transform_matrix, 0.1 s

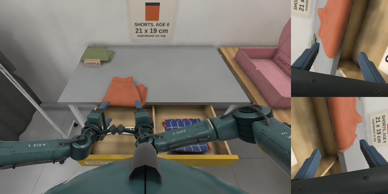R 480 32 809, 91 18 -36, 36 2 93, 80. L 477 167 807, 91 -18 -36, -37 0 -93, 80. Base. Head 0 48. Camera 108 0 1317, 67 0 -74, 0 -100 0
right matrix: -0.176 0.363 0.915 0.480 0.983 0.016 0.183 0.032 0.051 0.932 -0.360 0.809; gripper: 0.080
left matrix: -0.164 -0.370 0.915 0.477 -0.984 -0.001 -0.177 0.167 0.066 -0.929 -0.364 0.807; gripper: 0.080
base: 0.000 0.000 0.000
head: -0.001 0.837

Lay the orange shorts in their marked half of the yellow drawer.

right matrix: -0.179 0.297 0.938 0.484 0.983 0.016 0.183 0.036 0.039 0.955 -0.295 0.804
left matrix: -0.168 -0.304 0.938 0.484 -0.984 -0.001 -0.177 0.171 0.055 -0.953 -0.299 0.804
